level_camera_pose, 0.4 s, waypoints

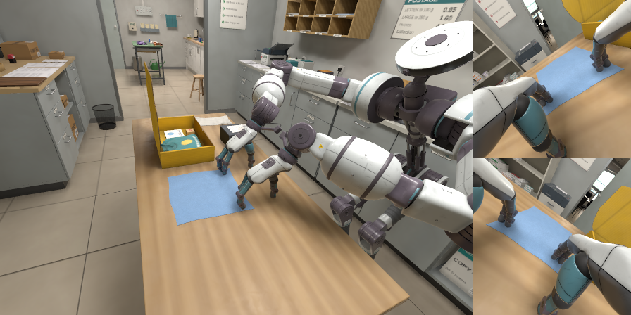R 40 503 761, 2 100 1, -91 2 -42, 100, tips 21 -3 153, 30 118 155, 6 118 155. L 109 503 581, 1 100 1, 93 -2 37, 100, tips 21 2 153, 30 -118 155, 6 -119 154. Base. Camera 525, 4 52 86, 100 -7 0
R510626440502600501409502458100t500500500i500500500m500500500 L527626395501600501593498537100t500500500i500500500m500500500 B500500500

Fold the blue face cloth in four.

R550626441504600502410504457100t500501500m500499501 L568627397504600501593496536098t500499500m500503501
